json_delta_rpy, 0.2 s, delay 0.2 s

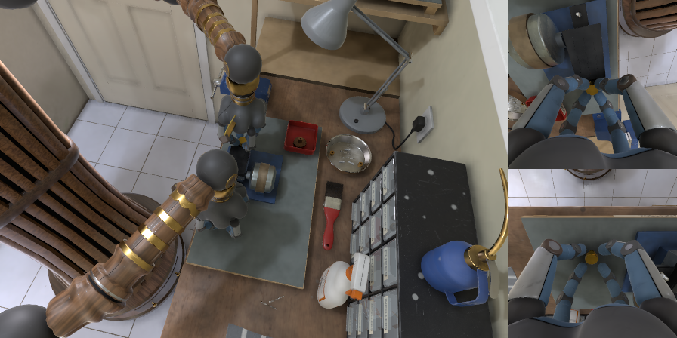R 517 240 69, 0 0 -100, 39 92 0, 40, tips 0 -30 179, 29 0 179, 0 30 179, -29 0 179. L 430 454 134, 0 1 -100, -54 -84 0, 18, tips 0 19 178, 20 -1 179, -1 -18 178, -18 0 178. Camera 722 25 876, -24 43 -87, 83 55 4

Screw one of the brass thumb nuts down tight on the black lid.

{"right": {"position": {"x": -0.1, "y": 0.1, "z": 0.0}}, "left": {"position": {"x": -0.6, "y": 0.7, "z": 0.1}, "rotation": {"roll": -0.4, "pitch": 0.1, "yaw": -20.4}, "grip": 0.02, "index": {"index_x": 0.1, "index_y": 1.9, "index_z": 0.3}, "middle": {"middle_x": 2.0, "middle_y": 0.0, "middle_z": 0.0}}}
